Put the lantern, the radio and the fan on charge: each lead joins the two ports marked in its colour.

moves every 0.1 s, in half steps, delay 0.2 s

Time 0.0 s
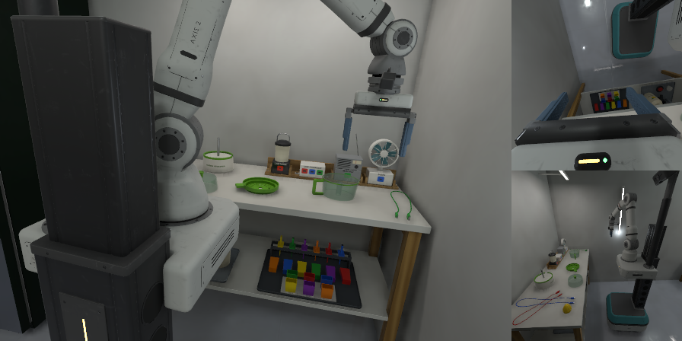C517 R569533411500600500404500527110e486432404

hold
B501500498
B503500492
B505500482
B508500469
R501500499 B512500457
B515499446
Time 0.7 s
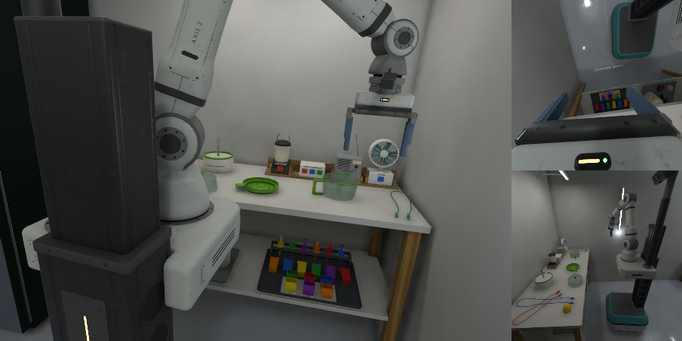C517 R569533410500600500404500529110e487432405

B517499436
R499500499 B519499426
B521498416
B523498406
R500500497 B524498399
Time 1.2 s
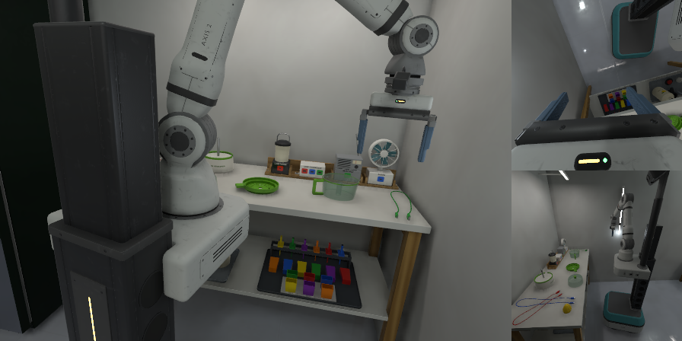C517 R575532401500600500410500543110e492432408

B526497393
B526496388
R500502500500502500500 B527496384
B528495382
B530492384
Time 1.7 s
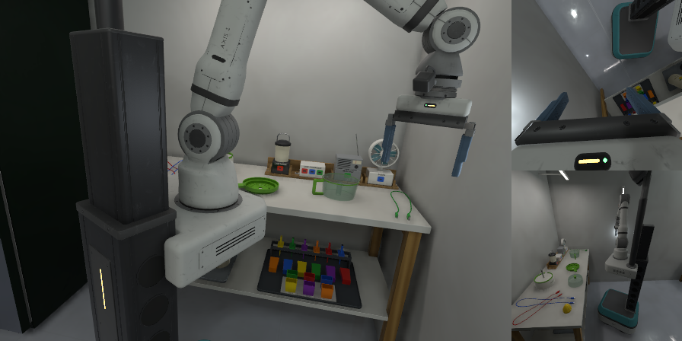C517 R579533381499600500425500566110e501432410

R511504498 B527496391
B525497393
R490494501 B527491402
B526492414
R506504500 B522497426
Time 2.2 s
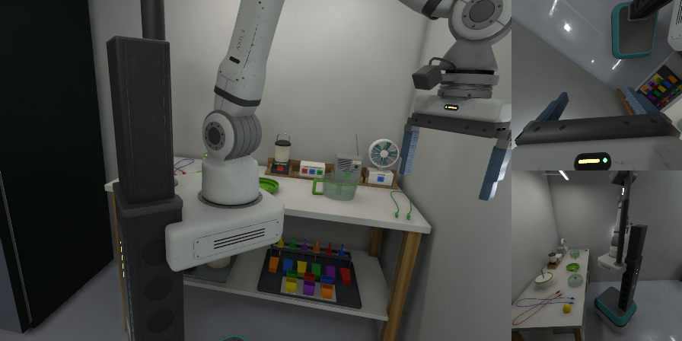C517 R573531353501600500453501588110e511432408

B522494428
B521492439
R512508495501498501500 B516497450
B514496452
R497496503 B513493461
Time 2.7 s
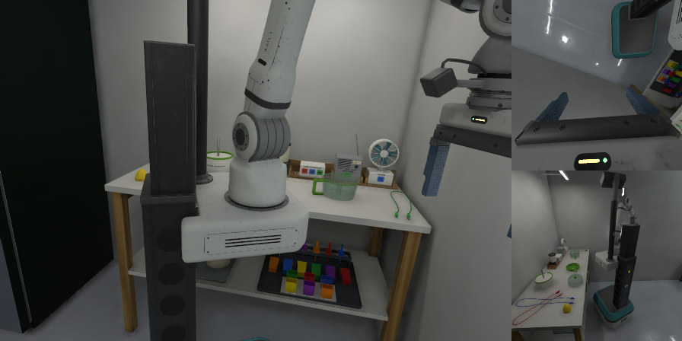C517 R568534334499600501477499597110e520432403

B509495468
B505496474
B503494482
R504502499
hold
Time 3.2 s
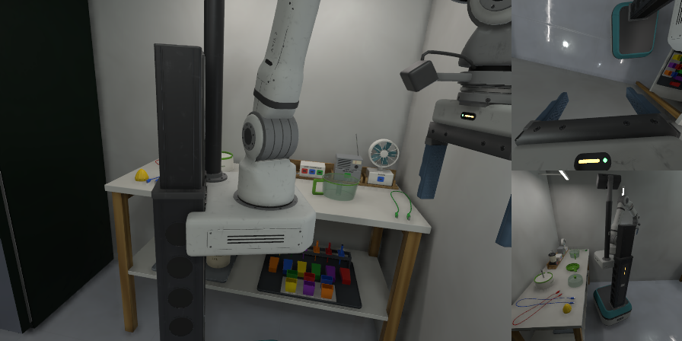C517 R562532329500600500488500599110e524432402

hold
hold
hold
hold
hold
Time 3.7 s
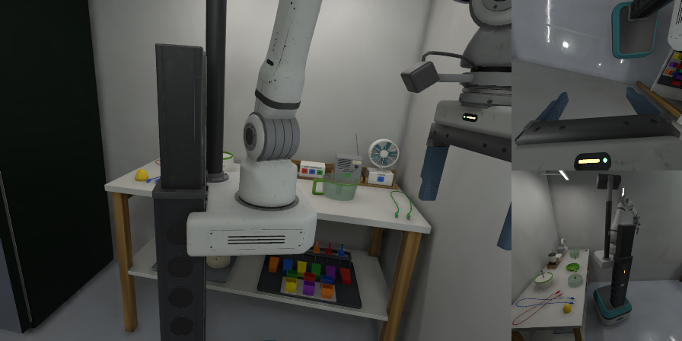C517 R562533328500600500489500599110e524432402

hold
hold
hold
R520498528500510500460 B500500500
R544498558499522501460
R563496588496534501460
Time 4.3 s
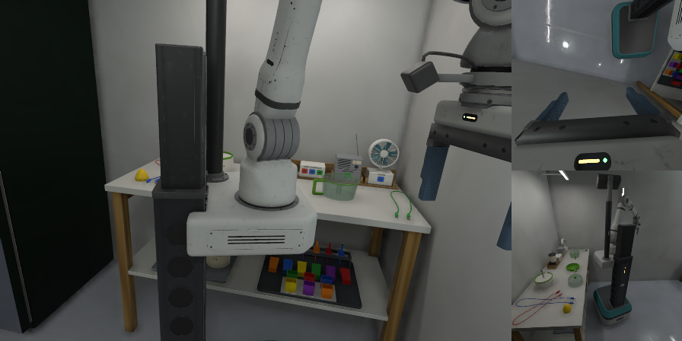C517 R562533328500600500489500599110e524432401

R568496603497540500460
R569496610497544500460
R573500611496546498460
R572500613497548497460
R572498613497548494460
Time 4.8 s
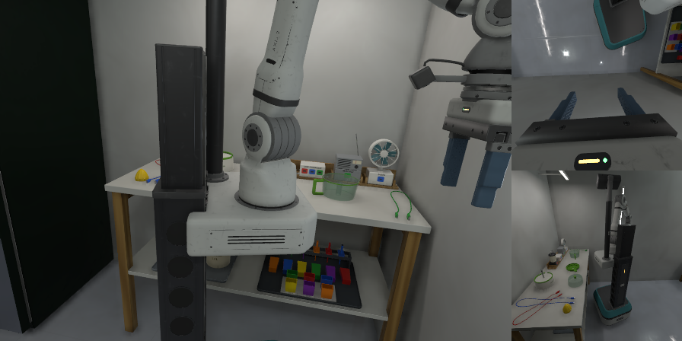C517 R578532350499600497520503598074e524429413

R572498613497548494464
R575498613497548494500
R573498611499546493500
R572498613499546493500
R569500615499544493500
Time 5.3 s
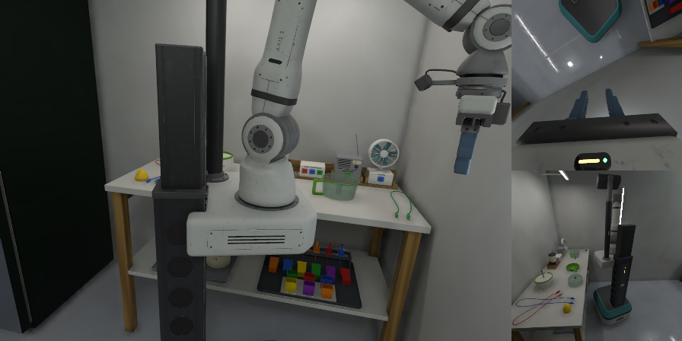C517 R595532377500600493557506582033e524429419

R565500620500544492500
R559498622502542490500
R553498625502542490500
R549498626502542490500
R549498626502542490500
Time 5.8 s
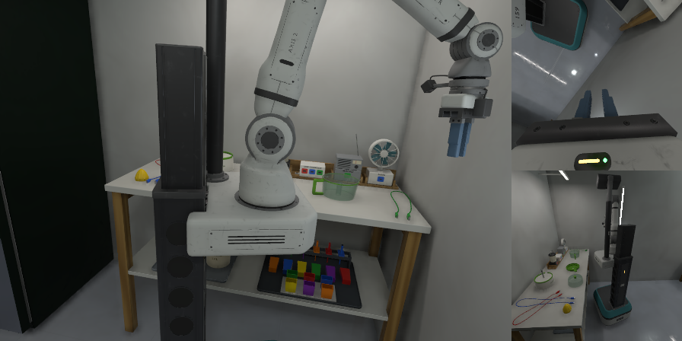C517 R615531411503599490587502548020e531430424

R547498627505542490500
R546498628506542489500
R543498628506542489500
R543498628506544489500
R543498628508544490500
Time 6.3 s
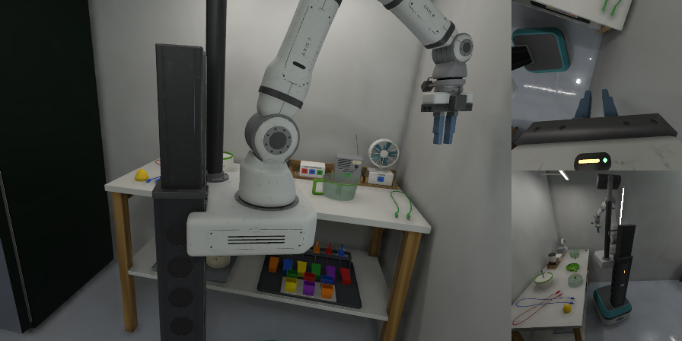C517 R628531445508599490599493511020e542433432

R543500628508542490500
R540502622509540489500
R537504612508536490500
R527504586507528493500
R517504558506520495500
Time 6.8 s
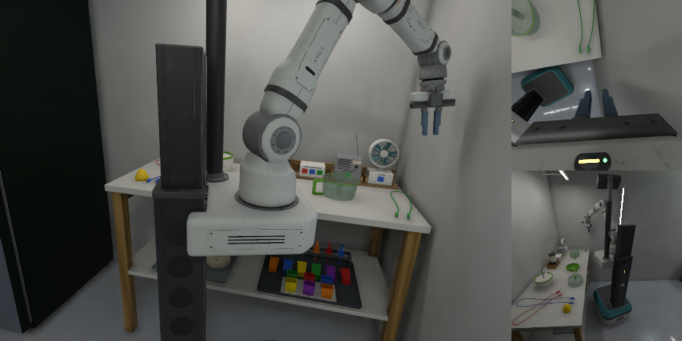C517 R640530478513599491595485472020e554440446

R508500527
hold
hold
hold
hold
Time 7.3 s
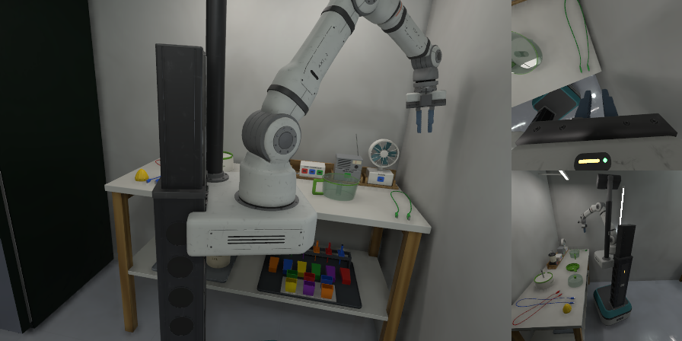C517 R644531492516598492588482457020e559444453

hold
R500504500
R500514500e500514500
R500524500e500526500
R500534500e499536499
R500540500e500540500
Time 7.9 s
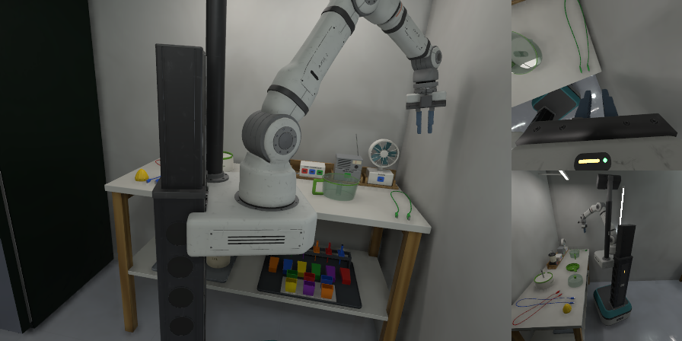C517 R644532492516598492588482457020e559445453

R500548500e501544501
R500550500e501544501
R500548500e500544500
R500542500e500542500
R500540500e500540500
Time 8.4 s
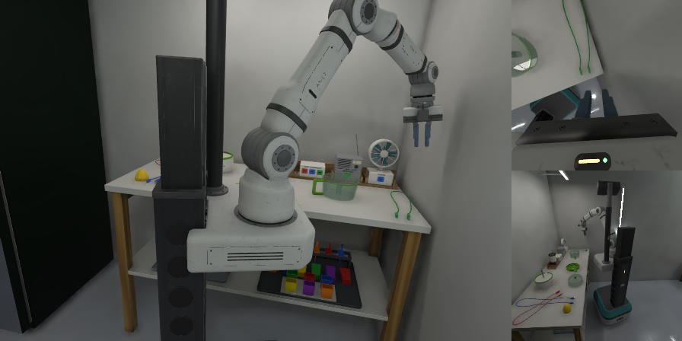C517 R644544492516598492588482457020e559456453

R499538499e500540500
R499540499e499542499
R500542500e500544500
R500544500e500544500
R500544500e500544500
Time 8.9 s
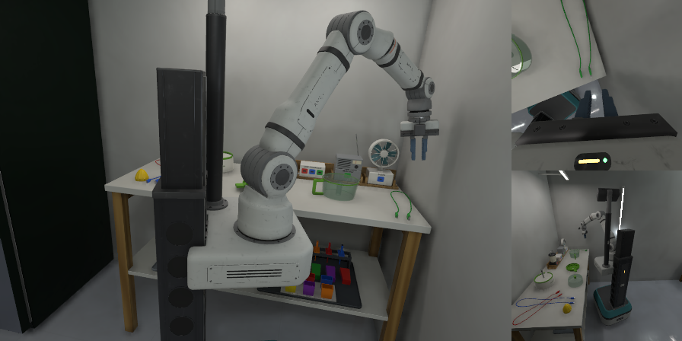C517 R644556492516598492588482457020e559467453

R500544500e500544500
R500542500e500542500
R500540500e500540500
R500538500e500540500
R500540500e500540500
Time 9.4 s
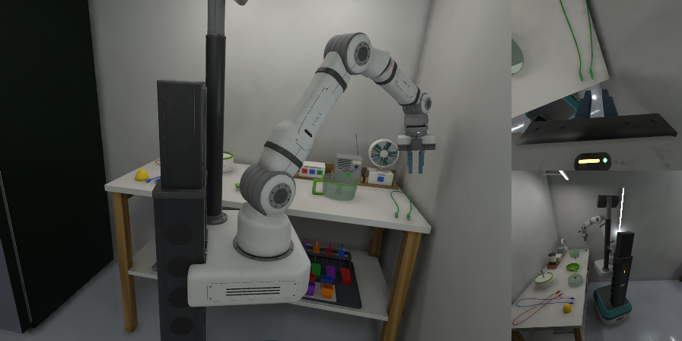C517 R644568492516598492588482457020e559479453

R500540500e500540500
R500538500e499540499
R499540501e499542499
R499540501e499542499
R499540499e499542499
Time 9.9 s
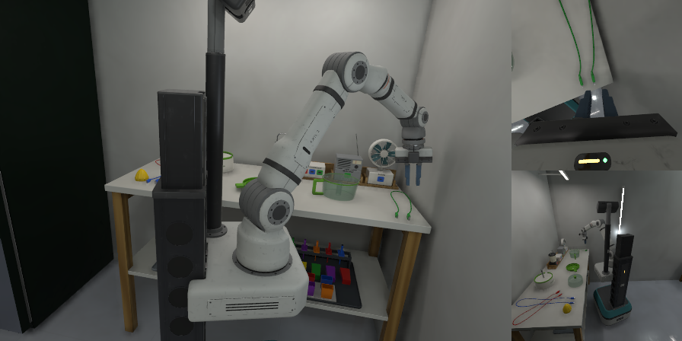C517 R644579492516598492588482457020e559490453

R499536499e499542499
R500532500e499542499
R501522501e499530499
R500512500e500516500
hold
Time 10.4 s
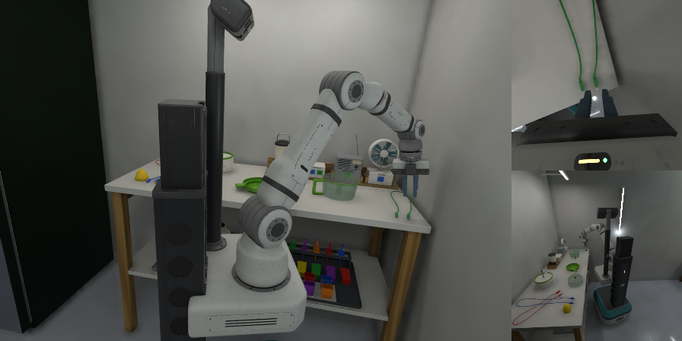C517 R644589492516598492588482457020e559501453

hold
hold
hold
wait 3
R503526497500496500500
R504550496500492500500
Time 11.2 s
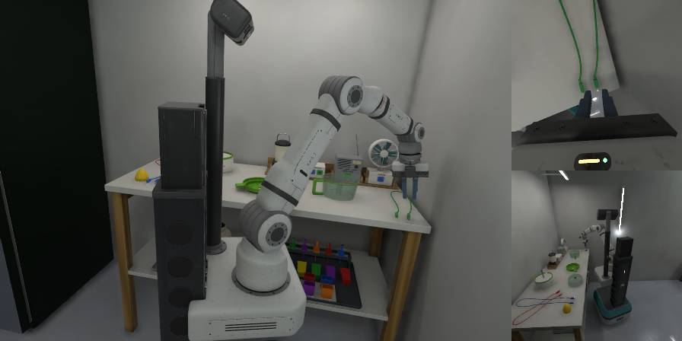C517 R644590492516598492588482457020e558503453

R506562495500488500500
R503558494500488500500
R503546494500492500500
R503536497
R504526499501498499500
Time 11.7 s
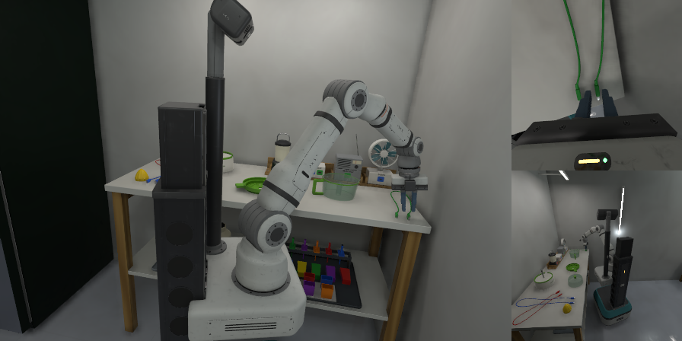C517 R645603491516598493592483464020e562506454

R504522499
R501514499
hold
R500506500500500500497
hold
hold
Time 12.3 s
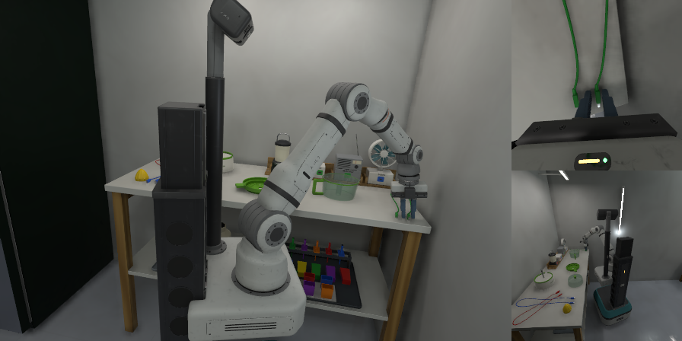C517 R646609490517598494592482465019e564507455

R501506499500500500497
hold
R501504499500500500497
hold
R501504499500500500497
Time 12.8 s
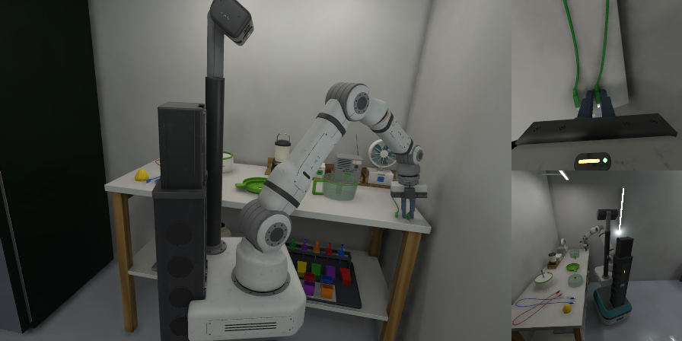C517 R646609490517598494592483466014e564507455

hold
hold
hold
R501504499500500500497
hold
hold
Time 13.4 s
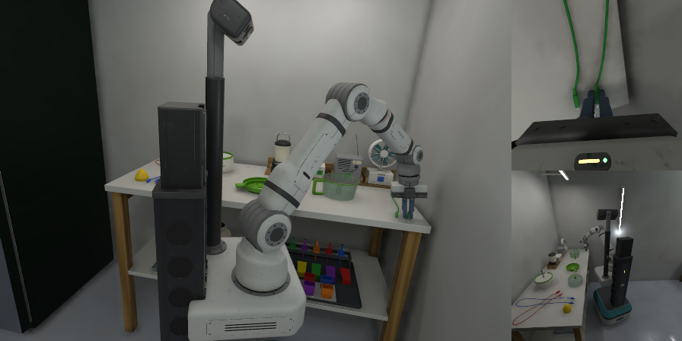C517 R646609490516599495592483466008e564508455

R497490503496488501500
R493478507494472503500
R488476511494454503500
R488484511493440504500
R488492514491434505500
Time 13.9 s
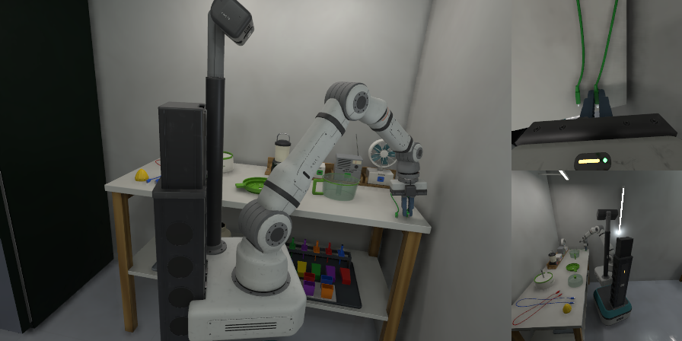C517 R645606491516599494596483479008e563507455

R488494514491434505500
R488496514491434505500
R489500512491434505500
R489500512491434505500
R489500512491434505500
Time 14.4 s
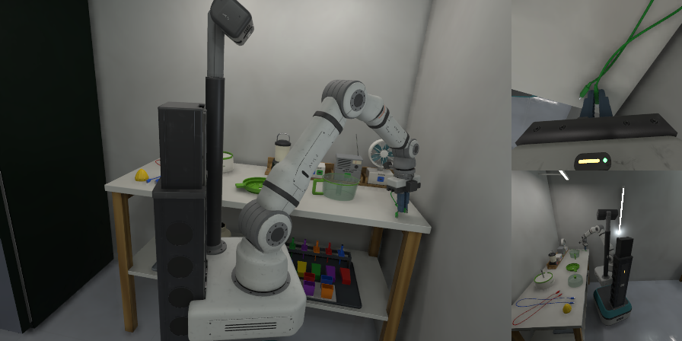C517 R642604495514599495591489540008e561506455

R489498512491434505500
R489500512491434505500
R488500511494434505500
R487500512494432505500
R489498512493432504500
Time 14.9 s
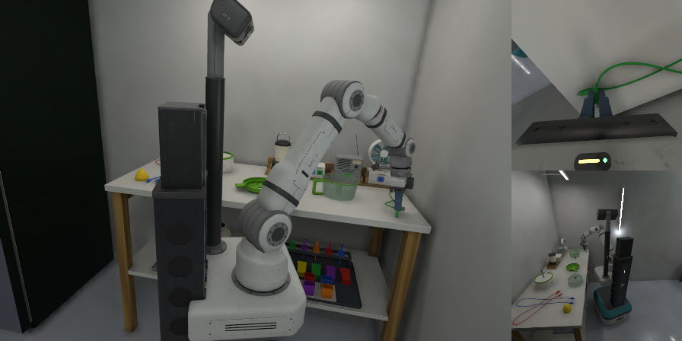C517 R639604498512599496551497586008e561506456

R489500512493434504500
R488500511494434505500
R488500511494432505500
R488498514494432503500
R488500514494434503500
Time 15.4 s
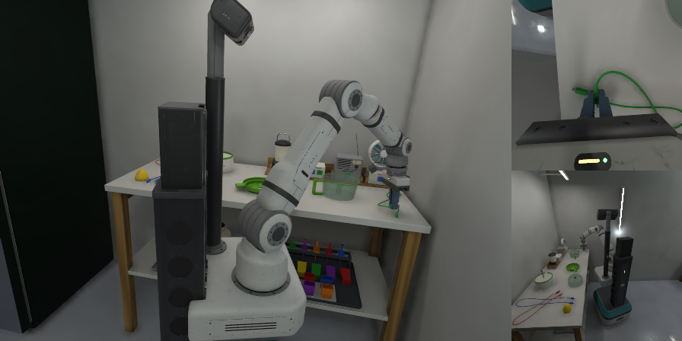C517 R636604501510599497491504599008e560506457

R488500511496434504500
R488500511496434504500
R488498511496432504500
R488498511496432504500
R488500511496434504500
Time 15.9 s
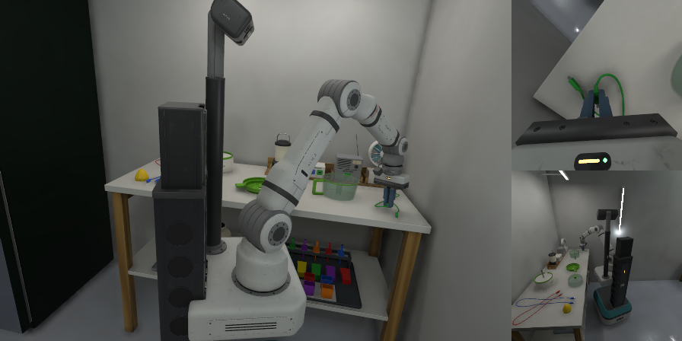C517 R633604505508600498434507575008e559506458

R487500512496434504500
R487500512497432503500
R488498511497432503500
R488498511497434503500
R488500511497434503500
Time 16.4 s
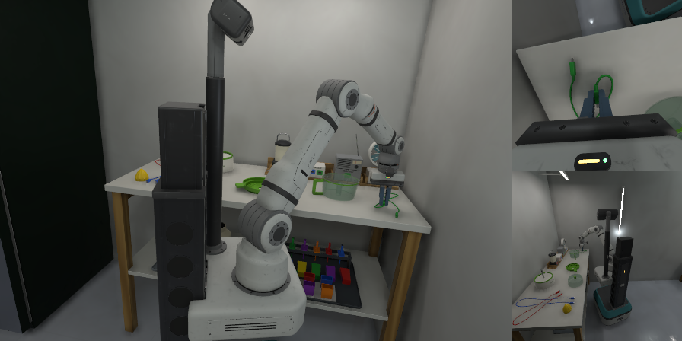C517 R629604508506600499402506521008e558506460

R488500511497432503500
R488498511497432503500
R488498511497432503500
R488500511500434503500
R487500512500434503500
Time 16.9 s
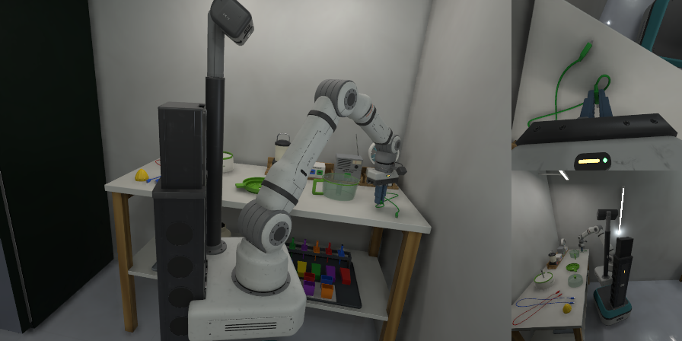C517 R626604511504600499409503459008e557506461

R487498509500432503500
R487500509499432501500
R488504511499434501500
R488508511500436503500
R490512509500442503500
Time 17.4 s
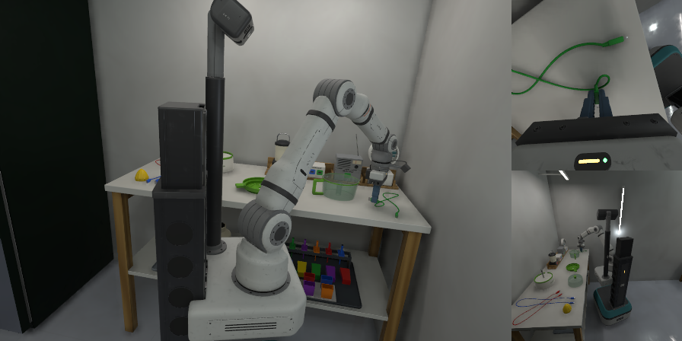C517 R623604514502600500450501413008e556506461

R493518507501458501500
R494522505500472500516
R496516501500486500500
hold
hold
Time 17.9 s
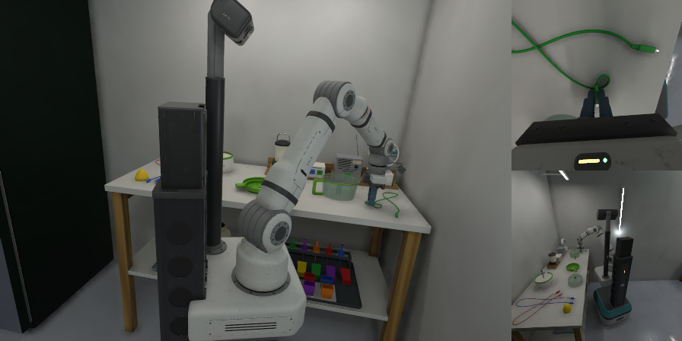C517 R621609516500600500489500401011e557507463

hold
hold
hold
R500474500502500509496
R500454503506498519500
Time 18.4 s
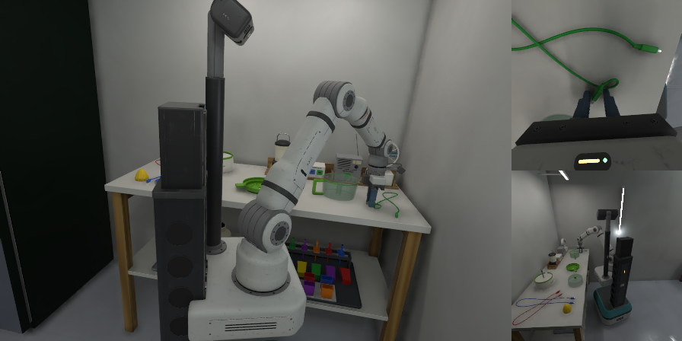C517 R621609516500600500489500401024e557507464

R501456507512492532500
R501470513519488545500
R501478513520488549500
R501480510517490546500
R498486507514492536500
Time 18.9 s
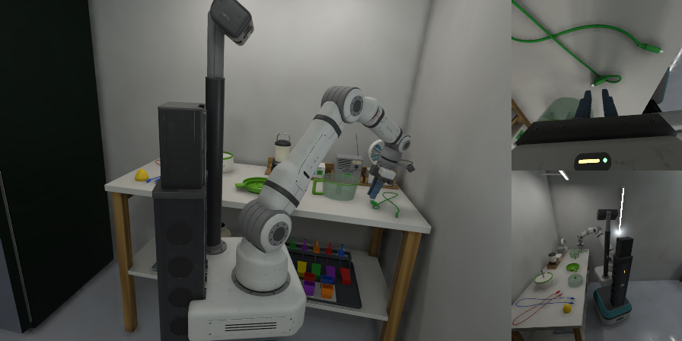C517 R621600518473596510494509401020e563510462

R500492506511494525500
R499494501506498513500
R500498500
hold
hold
